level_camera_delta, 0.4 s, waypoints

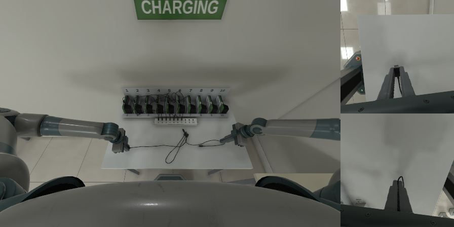R 356 752 278, -34 94 6, -18 0 -98, 2. L -286 759 234, 1 100 0, -13 0 99, 15. Base. Head 0 56. Camera 804, 0 83 56, 100 0 0

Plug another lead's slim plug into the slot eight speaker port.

R506500500501501500498 L495500500500500500493 B501500500 E501497
